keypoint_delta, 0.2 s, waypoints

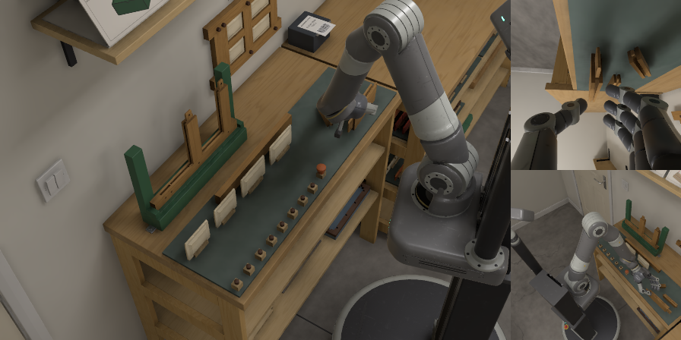R 241 1391 1501, 30 64 71, -90 -6 44, 29, tips 0 -27 176, 30 25 178, 0 25 178, -30 25 178. Base. Camera 1505, -4 75 66, 100 5 0

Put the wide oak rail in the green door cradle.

R500503500503501498495500502t500500500i500500500m500500500r500500500 B500500500
